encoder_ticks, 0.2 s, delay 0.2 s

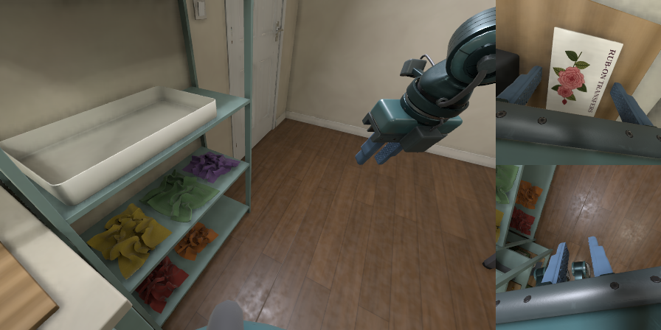R joints 111 70 -88 124 -86 90 -125, 414 -270 999, 33 6 -94, 1 -100 -6, 30. L joints 82 88 -77 62 -94 95 -58, 338 689 886, -2 1 -100, 54 84 0, 101. Torso joints 297. Base. Camera 115 -7 1237, 78 -7 -63, -8 -100 0
3306,2841,1051,3454,1071,3070,624,30,2985,3047,1169,2753,983,3130,1383,101,297,0,0,2048

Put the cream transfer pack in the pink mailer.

3306,2840,1051,3454,1071,3070,624,30,2979,3047,1166,2752,989,3121,1382,101,297,0,0,2048
